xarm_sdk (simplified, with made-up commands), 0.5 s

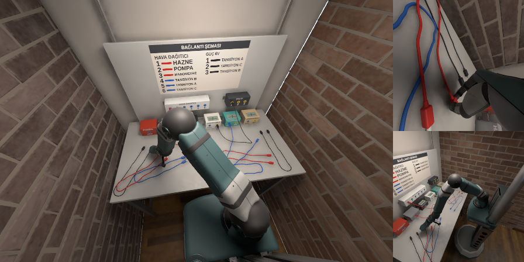R 516 363 17, 39 -15 -91, 37 93 0, 2, tips 14 32 124, 16 56 125, 6 44 68. Base. Head -7 50. Camera 17 164 811, 64 -8 -77, -12 -99 0
arm.set_servo_cartesian([515.9, 363.1, 17.4, -180.0, 24.8, 158.5])
arm.set_gripper_position(20)
arm.move_thumb(13.5, 32.4, 124.1)
arm.move_index(16.0, 55.6, 125.4)
arm.move_middle(6.1, 43.7, 67.9)
base.move(0.0, 0.0, 0.0)
head.move(-6.8, 50.1)

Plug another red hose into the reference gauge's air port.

arm.set_servo_cartesian([525.0, 340.3, 91.9, -175.0, 26.6, 162.9])
arm.set_gripper_position(0)
arm.move_thumb(17.5, 42.4, 121.1)
arm.move_index(17.0, 46.6, 122.6)
arm.move_middle(6.2, 44.8, 63.4)
